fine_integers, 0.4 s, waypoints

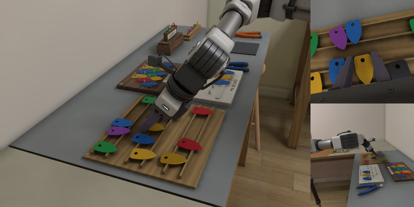R 794 174 831, 61 -4 -79, -7 -100 0, 34. Camera 598 741 1230, 26 -83 -50, -96 -28 -4
79415,17416,83118,29518,-1095,9991,3371

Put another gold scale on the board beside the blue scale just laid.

78946,16460,85037,29553,-1090,9859,2971
